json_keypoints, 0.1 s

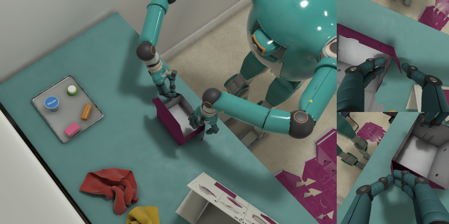R 518 -112 58, -19 52 -83, 87 49 10, 0, tips 0 -6 144, 12 7 145, -12 7 146. L 525 88 74, 7 2 -100, -32 95 0, 37, tips 0 28 145, 12 -26 146, -12 -27 146. Base. Camera 1073 480 1624, -28 -31 -91, -79 61 4
{"right": {"points": [540.5, -174.6, 158.5, 509.2, -117.3, 57.3, 526.6, -107.6, 59.4], "thumb": [0.0, -5.7, 143.6], "index": [11.5, 6.8, 145.4], "middle": [-11.5, 7.0, 145.6]}, "left": {"points": [516.5, 85.0, 193.8, 515.8, 115.0, 74.1, 534.4, 60.7, 74.2], "thumb": [0.0, 27.8, 145.1], "index": [11.5, -26.3, 146.4], "middle": [-11.5, -27.1, 146.3]}, "base": [0.0, 0.0, 0.000]}

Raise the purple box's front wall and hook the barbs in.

{"right": {"points": [540.5, -174.3, 157.9, 509.1, -117.2, 56.7, 526.4, -107.5, 58.7], "thumb": [0.0, 3.3, 139.6], "index": [11.5, -1.2, 142.4], "middle": [-11.5, -3.0, 141.6]}, "left": {"points": [517.2, 84.4, 180.8, 519.3, 110.6, 61.1, 532.5, 62.7, 61.2], "thumb": [0.0, 21.8, 144.1], "index": [11.5, -22.4, 145.3], "middle": [-11.5, -23.1, 145.3]}, "base": [0.1, 0.0, 0.000]}
